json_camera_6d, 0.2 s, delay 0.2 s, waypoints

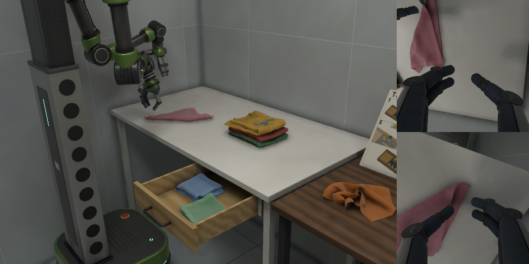R -237 -130 1982, -10 81 58, -82 -39 41, 28, tips 0 -23 145, 12 22 147, -12 22 146. L -186 -315 2135, 22 97 13, -30 -6 95, 27, tips 0 23 146, 12 -22 147, -12 -21 147. Base. Camera 1479, -5 -92 -38
{"right": {"position": [-0.237, -0.130, 1.982], "rotation": [-0.559, 0.433, -0.707, -0.823, -0.394, 0.410], "gripper": 0.028, "thumb": [0.000, -0.023, 0.145], "index": [0.012, 0.022, 0.147], "middle": [-0.012, 0.022, 0.146]}, "left": {"position": [-0.186, -0.315, 2.135], "rotation": [-0.929, 0.248, -0.274, -0.297, -0.061, 0.953], "gripper": 0.027, "thumb": [0.000, 0.023, 0.146], "index": [0.012, -0.022, 0.147], "middle": [-0.012, -0.021, 0.147]}, "base": [0.000, 0.000, 0.000]}

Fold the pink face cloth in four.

{"right": {"position": [-0.206, -0.151, 1.957], "rotation": [-0.474, 0.444, -0.760, -0.876, -0.327, 0.356], "gripper": 0.029, "thumb": [0.000, -0.024, 0.145], "index": [0.012, 0.022, 0.147], "middle": [-0.012, 0.022, 0.146]}, "left": {"position": [-0.154, -0.296, 2.120], "rotation": [-0.928, 0.250, -0.276, -0.299, -0.059, 0.952], "gripper": 0.025, "thumb": [0.000, 0.022, 0.146], "index": [0.012, -0.021, 0.147], "middle": [-0.012, -0.021, 0.147]}, "base": [0.000, 0.000, 0.000]}
